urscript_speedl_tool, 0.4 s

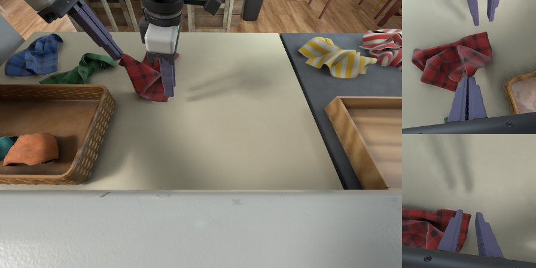R -84 311 326, -10 99 0, -3 0 -100, 26. L -228 264 403, 33 94 0, -17 6 -98, 2. Base. Head 0 60. Camera 1144, 0 87 50, 100 0 0

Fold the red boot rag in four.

speedl(in_tool([-0.058, -0.019, 0.072, 0.01, 0.24, 0.16]), a=5) # right
rq_move(204) # right
speedl(in_tool([0.000, 0.000, 0.000, 0.00, 0.00, 0.00]), a=5) # left
rq_move(255) # left
set_base([0.000, 0.000, 0.000])
set_head([0.00, 0.00])
